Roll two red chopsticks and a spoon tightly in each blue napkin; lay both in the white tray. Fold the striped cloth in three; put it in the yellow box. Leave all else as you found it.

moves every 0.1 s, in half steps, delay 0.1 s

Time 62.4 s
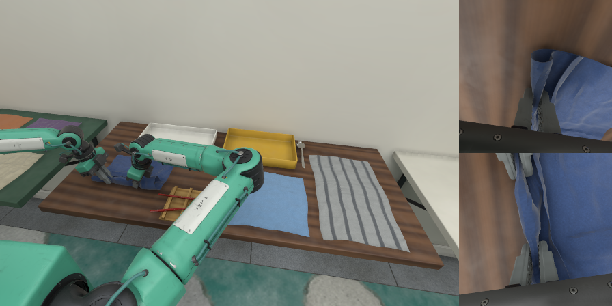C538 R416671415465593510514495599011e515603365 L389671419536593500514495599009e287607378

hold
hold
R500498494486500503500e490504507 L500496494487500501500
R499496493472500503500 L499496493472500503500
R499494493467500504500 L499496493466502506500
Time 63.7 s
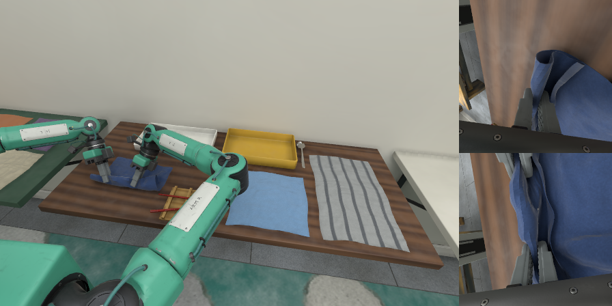C538 R416668412457580458512551585009e507612370 L389668415529580448512551585009e301611385

R499494493467500504500 L497494492466502506500
R499492493467500504500 L499492493467502504500
R500492492467500504500 L500492492469500506500
R500492492467500504500 L500490492469500506500
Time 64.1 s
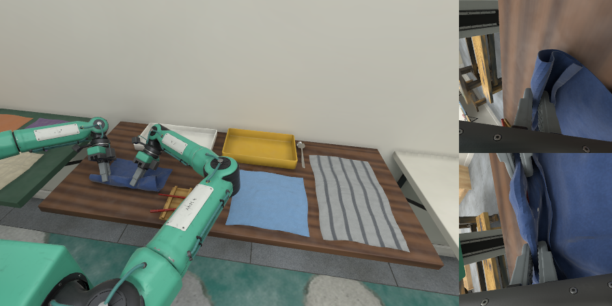C538 R416667410455565439510572569009e501617373 L389667414526565429510572569009e308616388

R500492492470500504500e469522511 L500490492470500504500
R499494496483500503500 L500494494480500503500
hold
hold
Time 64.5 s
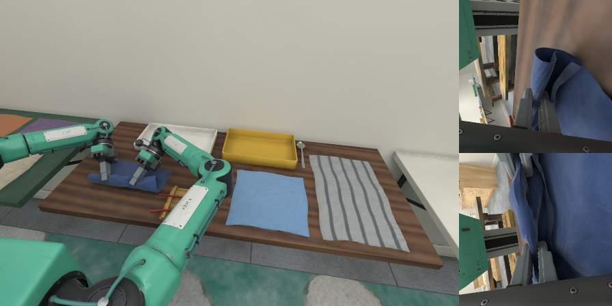C538 R416666409453552429508583555009e497621375 L389666413525552418507583555009e314620389

R500498497
hold
R500498497500500500492 L500498497501502499497
L500498497501502499497
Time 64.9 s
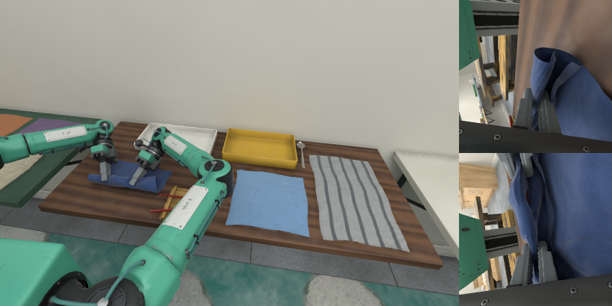C538 R416666409453552429508583556009e497622375 L389666413525552418508583555009e314620389

R499498499500500500497 L499496496500500500509
L499494493
L499492493499500499518
R501498499 L500490492
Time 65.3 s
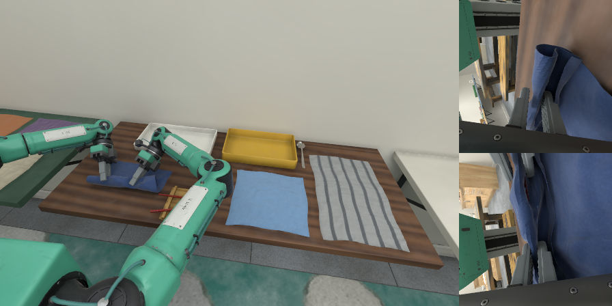C538 R415666409453552428508583555008e497622375 L388666412524552418508583556027e314620389

L501490496506500500506
L504492504520500497500
L504496510530500496506
L504496507534500494500
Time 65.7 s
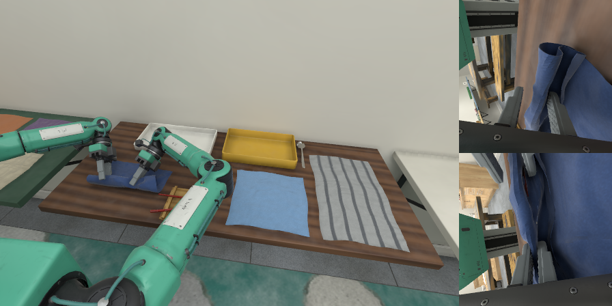C538 R416666409453552428508583556008e497622375 L389664413525559424510577563040e312618388

L503496503537500494506
L501498501537500494500
L503500503534500494506
R500498497 L503500503534500494500
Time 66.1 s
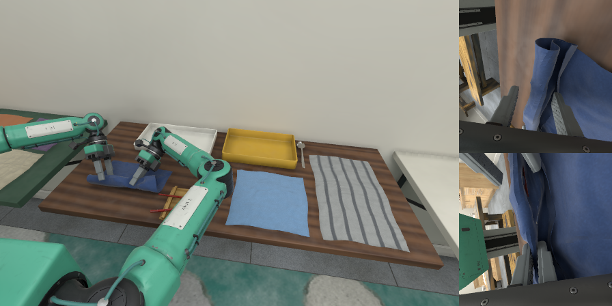C538 R416666409453552429508583556008e497622375 L390664414528577442512557581052e305612386

L503502503537498494504e467478487
L501506501537498494500
L501506501535500496504
L501508501535500496500
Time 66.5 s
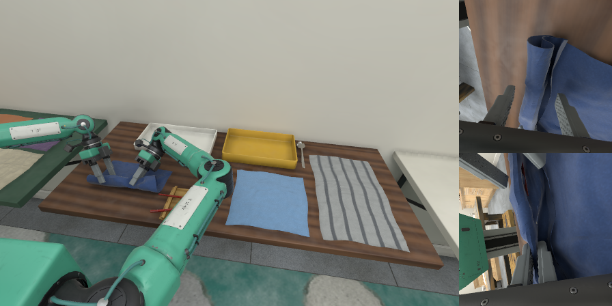C538 R416666409453552429508583556008e497622375 L390665415531589466514532594060e297607383

L503510500534500494500
L501512499535500493500
L503508497534500494500
L503500497533500496500
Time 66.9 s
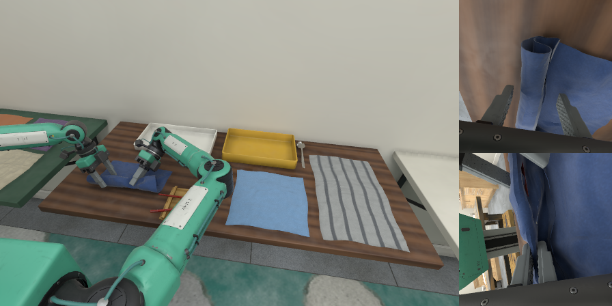C538 R416666409453552429508583556008e497622375 L391668416535593491514505599060e290606380

L501496496525500497500e484486490
L500496497514500497500
hold
hold
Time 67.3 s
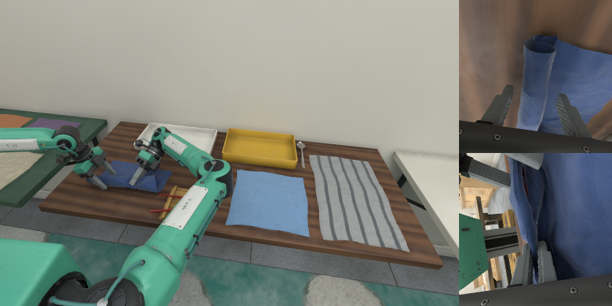C538 R416666409453552429508583556008e497622375 L391667416537593505514489598060e286603378

L501498499
hold
hold
L499500493513500499496
L500502489525500497493
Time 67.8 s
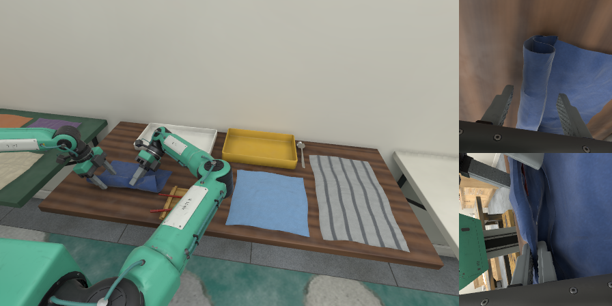C538 R415666409453552429508583556008e497622375 L391667416537593505514489598060e286603378

L499502487530500496500
L499500490528500494497
L500500494527500496500
L501498496524500496492
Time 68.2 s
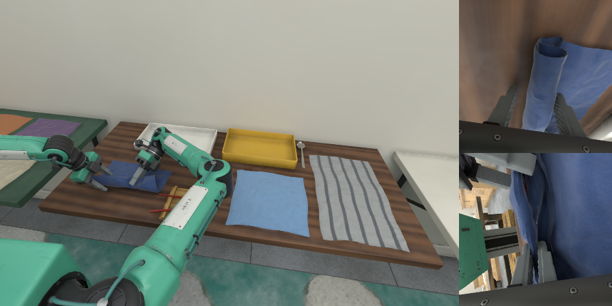C538 R416666409453552429508583556008e497622375 L391668414540589524514469594050e281603375

L501498496514500497500
L500500497506500500492
L500502497
L500504497500500500492
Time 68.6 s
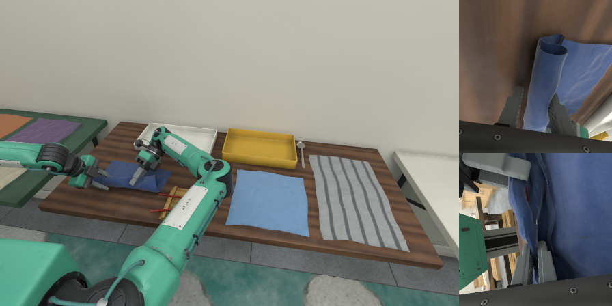C538 R415666409453552429508583556008e497622375 L391668413541584534513458590034e280603374

hold
L501502499500500500492
L501502499
L500502497e501496501
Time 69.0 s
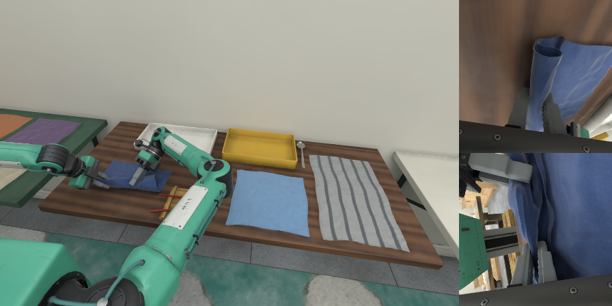C538 R415666409454552428508583556008e497622375 L391669413541584534513457590018e280604374

hold
hold
hold
L501500499500500500492
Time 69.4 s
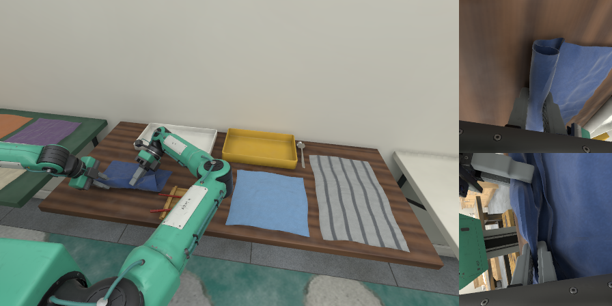C538 R415666409454552428508583556008e496622375 L391670413541584534513457590018e280603374

hold
hold
L501498496500500500497
R500496497500500500500
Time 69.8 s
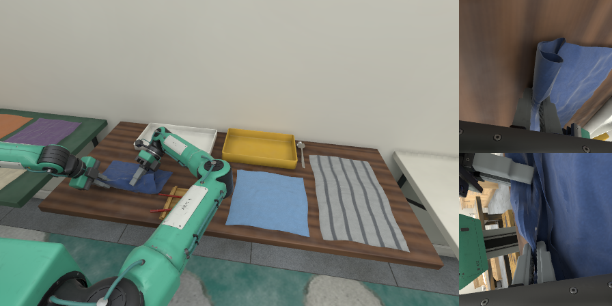C538 R416666409454552429508583555006e497622375 L391670413542584534513457590011e280603374

L501500499500500500497
R499496499500500503497
hold
L500500500500500500497
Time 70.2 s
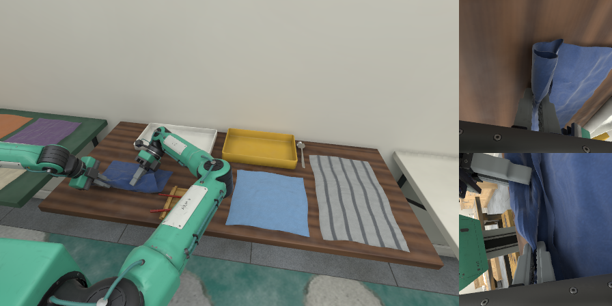C538 R416666409454553429509583555005e496621375 L391670413541584534513457590009e280603374

L499500499500500500497
L501502499500500500497
L501502499500500500497
L501500499500500500497
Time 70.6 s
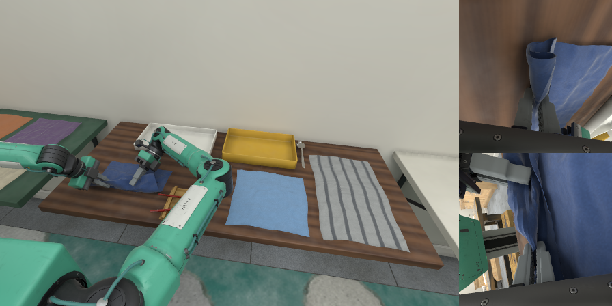C538 R415666409454553429509583555005e496621375 L391669413542584534513457590009e280603374

L501500499500500500497
L501502499500498500497
L501502499500498500497
hold
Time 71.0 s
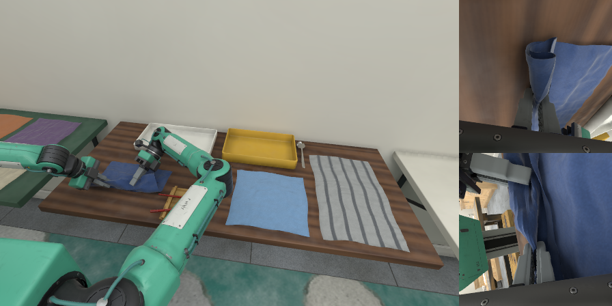C538 R415666409454553429509583555005e496621375 L391669413541584534513457590009e280603374

hold
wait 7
L499500499486500503504
L500498497472500506500
L501496499466500506500
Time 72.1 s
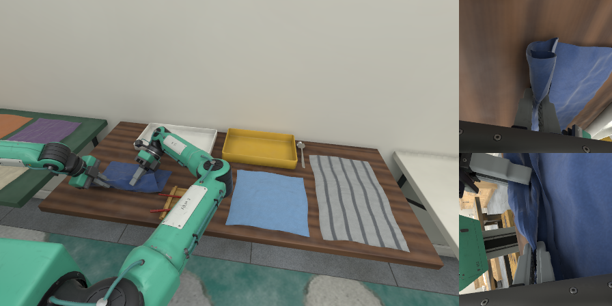C538 R415666409454553429509583556005e496621375 L391669413540587528513464592009e280603374

L501498499466500506500
L500498497467500504500
L500496497467498504500
L501496496466498506500
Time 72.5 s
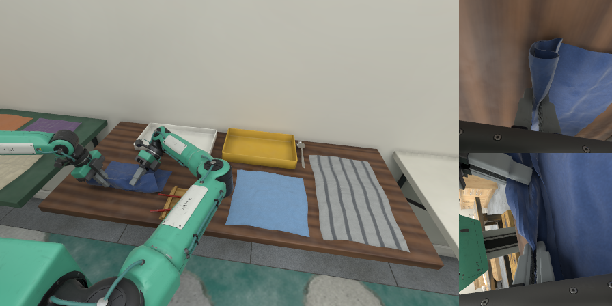C538 R415666410454553429509583556005e496621375 L391669413537593505515489598009e284603377

L503498497467500504500e532510518
L501498499467500504500
R500496497 L500496497467500504500
L501496496467500504500
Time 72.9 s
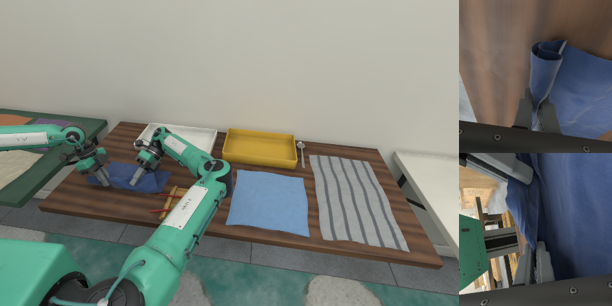C538 R416666409454553429508583555005e496622375 L391668413533592481514515598009e290604380

L501496496467500504500
L501496496467500504500
L500496497467500504500
L500496497466500506500
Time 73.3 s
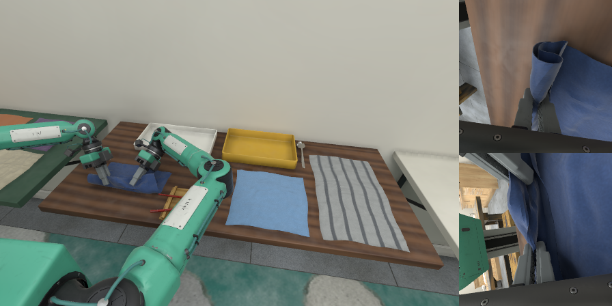C538 R416666409454552428508583555004e497622375 L391668412530585458514540591009e297608383

L501496496469500506500
L501496496469500506500
L501496496467500504500e542520514
L500496497467500504500
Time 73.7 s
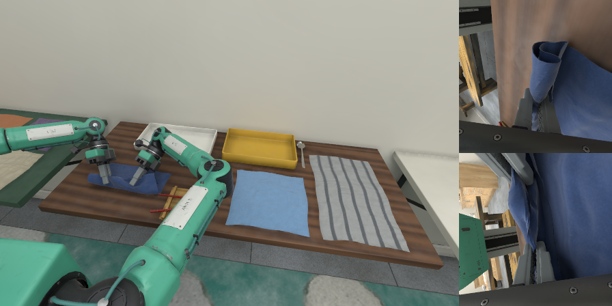C538 R416666409454552428508583555004e497622375 L391667412527573438511562578008e304612386

L500496497467500504500
L500498497467500504500
L500498497470500504500
L500498497483500503500
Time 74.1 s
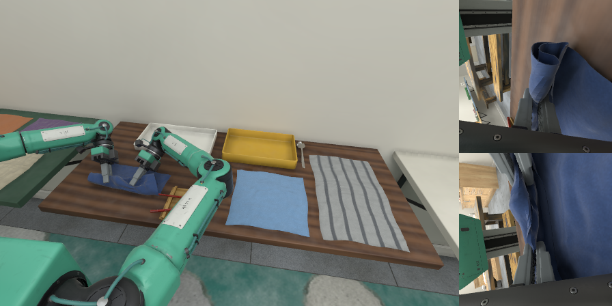C538 R416666409454552428508583555004e496621375 L391667412525556421509580560009e313617389

hold
hold
L500498497500500500500
hold
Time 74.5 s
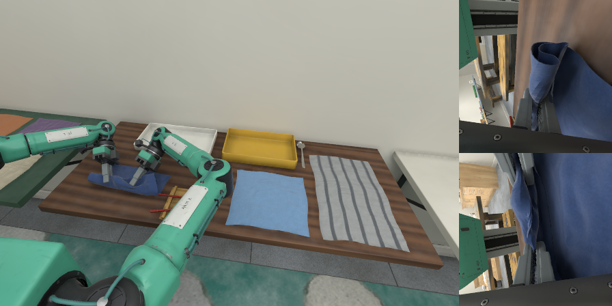C538 R416666409454552428508583555004e496621375 L391667412524553419509583556009e315619389

L500500497
hold
hold
hold
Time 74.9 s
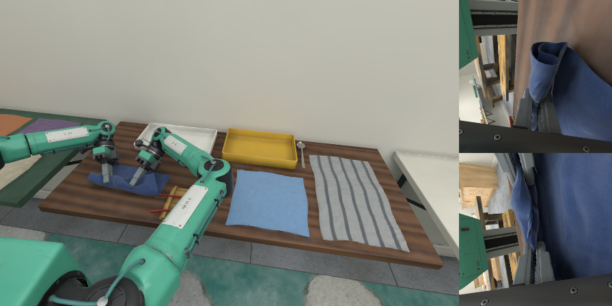C538 R416666409454552428508583555004e496621375 L391667412524552418509583556009e315619389

R499494496500500500510
R499492493500500500522
R500488492
R500488492503502500508
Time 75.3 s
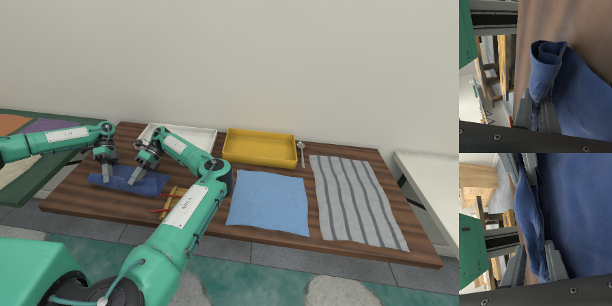C538 R415665409454552428508583555026e497621375 L391667412524552418509583556009e315619389

R501492496517500497500
R504498499530500496506
R503502497534500494500
R501506496535500496504
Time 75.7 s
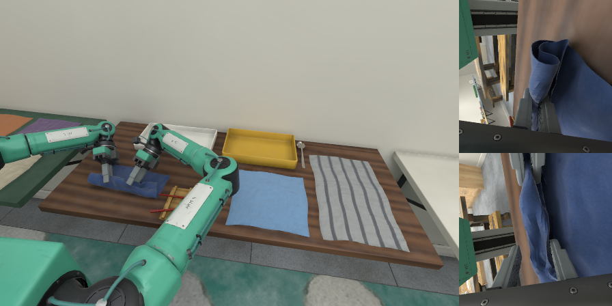C538 R416664408455563437510573567040e501617373 L391667412524552418509583556009e315620389

R500508494535500496500
R500510494537500494500
R500512494534500494500
R500510494530500496500
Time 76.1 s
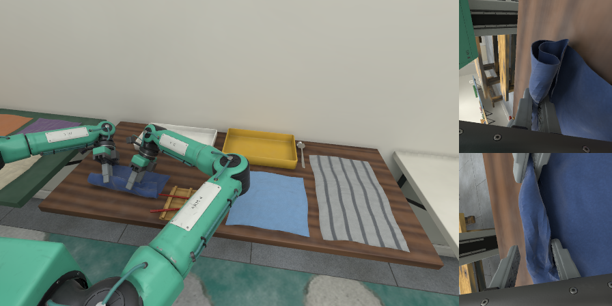C538 R416666407458580457512552585044e508612370 L391667412524552418509583556009e315620389

R499504496518500499500
hold
hold
hold
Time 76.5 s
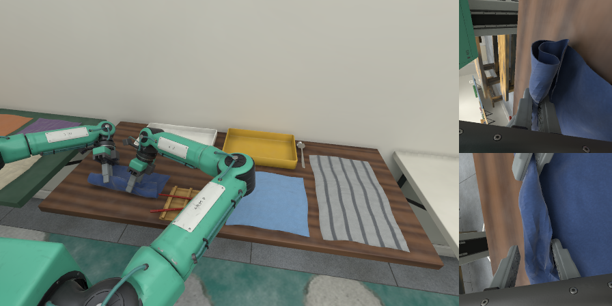C538 R416668407459585466513542590044e511610368 L391667412524552418509583556009e315620389

hold
hold
R500502497510500499500
R500506497520500497494
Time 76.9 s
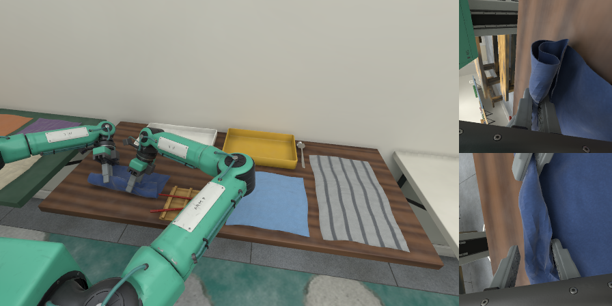C538 R416668407459585467513541590044e511610368 L391667412524552418509583556009e315620389

R500506494521500496500e511480492
R500504494521500496494
R500504497517500497500
R500502500511500500494
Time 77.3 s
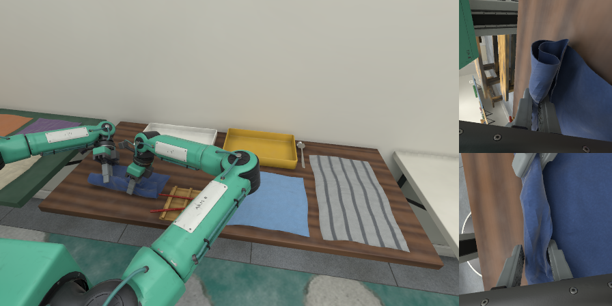C538 R416669406461590481514526596033e514606366 L391667412524552418509583556009e315620389

R501502501
R500500500501500499495
R500500500
hold
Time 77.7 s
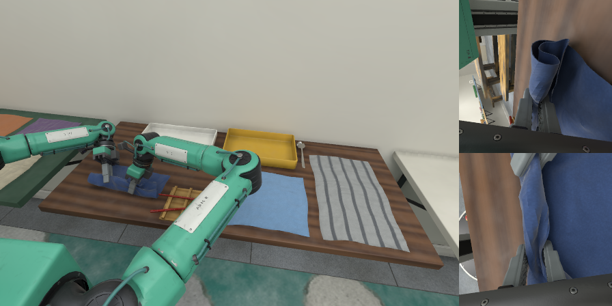C538 R416670407462591484514522596022e515605366 L391667412524552418508583556009e315620389

hold
R500498497500500500494
R499500499
R499500499500500500497
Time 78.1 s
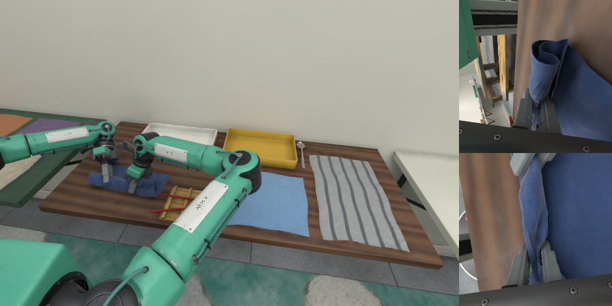C538 R416670407462591484514523596016e514605366 L391667412524552418508583556009e315620389

hold
R500500497500500500495
hold
hold
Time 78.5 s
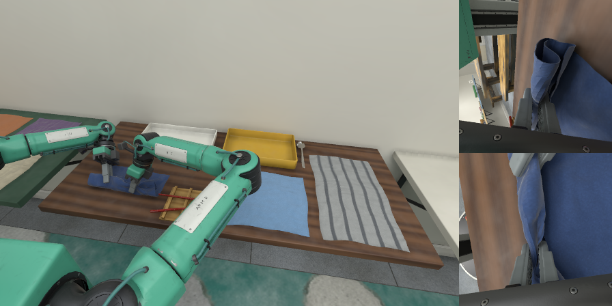C538 R416670407462591484514523596010e514606366 L391667411524553418508583556009e315620389

R500500497500500500497
hold
R500498497501498501497
hold
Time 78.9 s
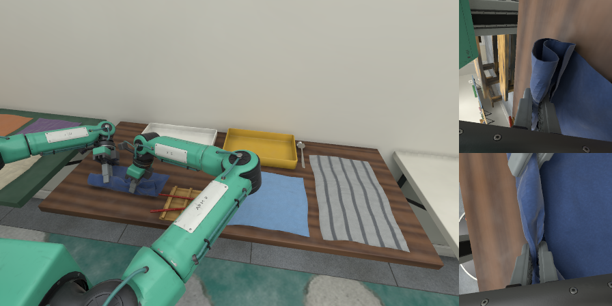C538 R416670407462591484515523596010e514606366 L391667411524553419508583556009e315620389

hold
hold
L499494496500500500510
L500490494500500500521
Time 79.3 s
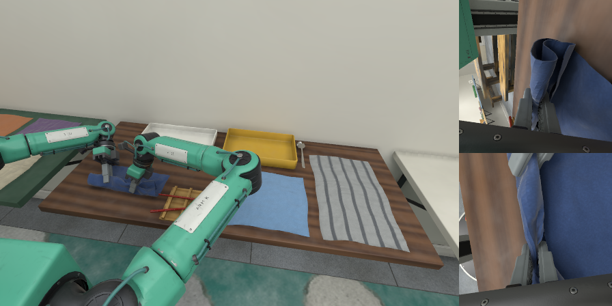C538 R416670407461591485515523596009e515606366 L391667411524553419508583556009e315620389

L497486497
R499500499 L496486501499500499511
L494486506
R499500499499500499500 L496486510503500500506
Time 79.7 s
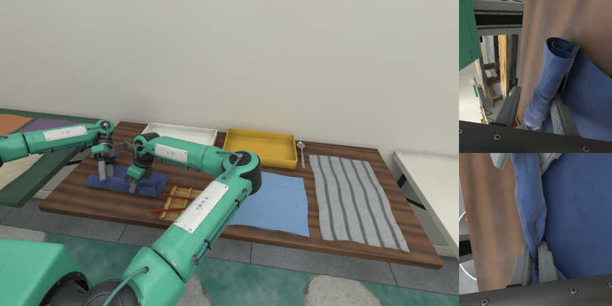C538 R416670407461591484514522596009e515606366 L390665412525552418508583555040e314619389

R500496497490500501500 L497488506517500497500
R500494497482500504500 L497490500531500494506e470464496
R499492496477500503500 L496490496537500494500
R497490497477500503500 L496490496537500494506
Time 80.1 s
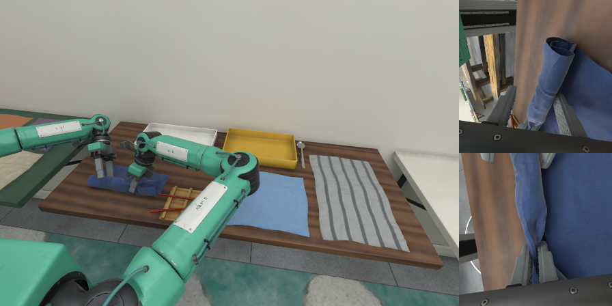C538 R416670407460588475513532594009e514607366 L390662413526564428510573568052e311614388

R497492497477500503500 L497490497537500494500
R500492497477500503500 L497492497537500494500
R500492497477500503500 L499492496538500493500
R499492496477500503500 L497492494538500493500
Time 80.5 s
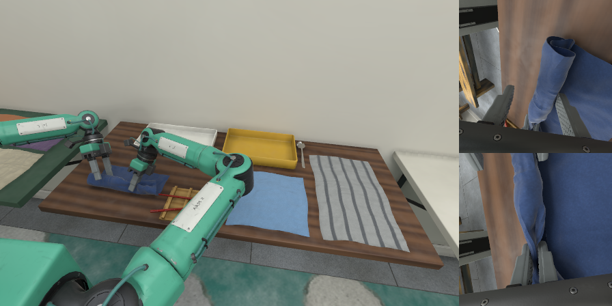C538 R416668406458582460513549587009e510611369 L389661413529581448513550586058e301607385

R499490496476500504500 L496492496538498496500
R500490497476500504500 L497494497537498494500
R500492497477500503500 L499496496537500494500
R500492497477500503500 L500498494537500494500
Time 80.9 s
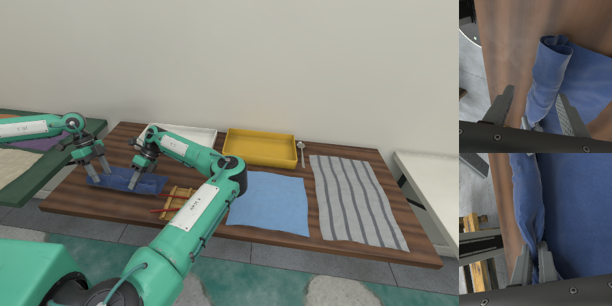C538 R416667406456572446511564576009e506614371 L389660412533591474514522596058e291602380

R500492497477500503500 L500498494537500494500e469482480
R500492497477500503500 L497498494537500494500
R500490497477500503500 L500498494537500494500
R500490497479500504500 L500500494537500494500
